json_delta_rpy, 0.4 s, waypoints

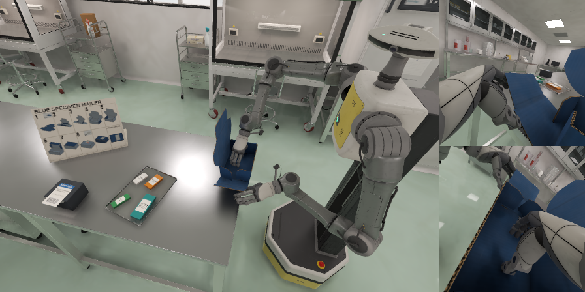R 540 10 26, 1 4 -100, 17 98 4, 70, tips 11 7 134, 25 92 135, 6 93 135, -11 94 131. L 478 249 59, 83 -6 -56, -30 -89 -35, 84, tips 11 -3 135, 25 -104 135, 7 -103 135, -12 -104 132. Base. Camera 428 873 894, 20 -72 -66, -96 -29 3

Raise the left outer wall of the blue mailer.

{"right": {"position": {"x": -3.6, "y": -2.3, "z": -16.6}, "rotation": {"roll": -2.1, "pitch": 0.6, "yaw": 1.0}, "grip": 0.71, "thumb": {"thumb_x": 0.0, "thumb_y": 0.9, "thumb_z": 0.0}, "index": {"index_x": 0.2, "index_y": 1.7, "index_z": 0.9}, "middle": {"middle_x": 1.6, "middle_y": 8.3, "middle_z": 1.8}, "ring": {"ring_x": 0.0, "ring_y": 0.2, "ring_z": 0.0}}, "left": {"position": {"x": 13.8, "y": -26.1, "z": 25.9}, "rotation": {"roll": 11.3, "pitch": 0.6, "yaw": -11.1}, "grip": 0.90, "thumb": {"thumb_x": -1.2, "thumb_y": 9.5, "thumb_z": -2.4}, "index": {"index_x": 0.4, "index_y": 0.4, "index_z": 0.0}, "ring": {"ring_x": 0.0, "ring_y": 0.1, "ring_z": 0.0}}, "base": {"forward": 0.1, "left": 0.0, "turn_left": 0.0}}
